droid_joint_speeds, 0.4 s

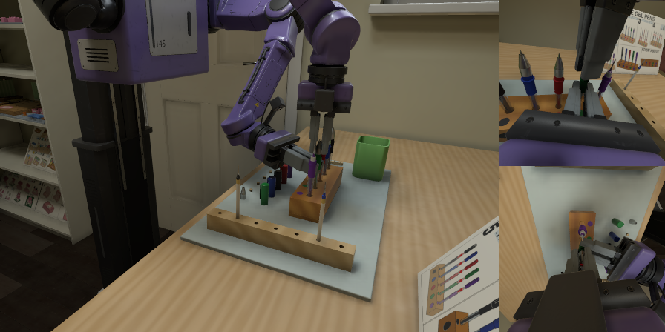R joints 132 -3 21 91 -7 -51 124, 526 -103 140, 0 0 -100, -99 -17 0, 12. L joints 93 -10 41 96 -25 95 110, 520 -100 95, 93 -30 -20, -31 -95 0, 12. Torso joints 765. Base. Camera 630 -701 333, -36 86 -37, 92 39 2

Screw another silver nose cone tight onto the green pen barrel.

[0.00, 0.01, 0.01, 0.00, -0.03, 0.00, 0.18, 0.72, 0.00, 0.00, 0.00, 0.00, 0.00, 0.00, 0.00, 1.00, 0.000, 0.000, 0.000, 0.000]
